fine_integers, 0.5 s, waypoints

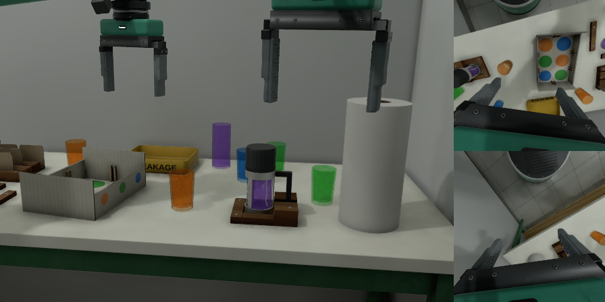R 470 -171 259, 0 0 -100, 0 100 0, 110. L 620 233 228, 0 0 -100, 0 100 0, 110. Base. Camera -38 -335 326, 85 47 -25, 49 -87 1
46966,-17058,25853,7,31411,72,11000,61956,23278,22801,6,31404,71,11000,0,0,0

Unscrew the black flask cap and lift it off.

47118,-16514,25853,0,31426,2,11000,62206,23649,22601,1,31425,2,11000,6911,9801,-1694
